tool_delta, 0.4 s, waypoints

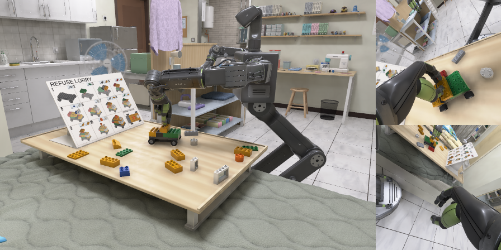R 124 249 1796, 0 100 0, -64 0 -77, 31, tips 15 24 125, 23 70 126, 6 70 125, -10 40 67, -22 39 60. L -96 330 1117, -2 100 2, -18 1 -98, 14, tips 16 -36 121, 23 -66 123, 6 -64 123, -10 -40 64, -21 -39 58. Base. Camera 529, 0 29 96, 100 0 0

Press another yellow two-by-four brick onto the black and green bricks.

R500502499501500500501t500499500i500499500m500500500r500500500l500500500 L501504509497501500520t498514504i501494504m500494502r500500501l500500501 B500500500
